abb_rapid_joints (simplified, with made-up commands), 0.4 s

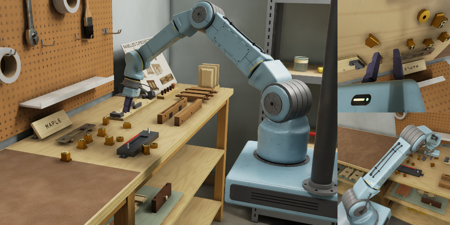R joints 33 53 23 79 -17 52 -39, 668 -170 91, 17 22 -96, -16 97 19, 30. Torso joints 539. Base. Camera -49 1279 551, 33 -90 -28, -94 -35 1
MoveAbsJ [32.9,53.1,22.6,78.9,-17.5,52.4,-39.5], v10, fine, tool0;
g_MoveTo 30.1;
Set_torso [538.7];
Set_base [0.0,0.0,0.0];

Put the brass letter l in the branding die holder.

MoveAbsJ [36.1,57.8,29.5,70.9,-32.2,65.9,-79.1], v80, fine, tool0;
Set_base [0.0,0.2,0.0];
